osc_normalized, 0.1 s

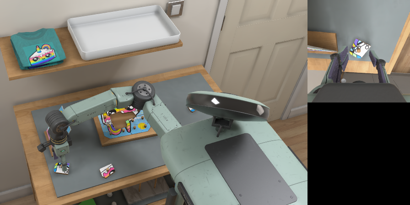R 525 444 60, 0 0 -100, -100 -7 0, 60. Base. Camera -505 615 1463, 62 -34 -71, -40 -91 9

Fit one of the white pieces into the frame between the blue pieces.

[0.001, 0.000, -0.038, 0.000, 0.000, 0.000, 0.61, 0.000, 0.000, 0.000]
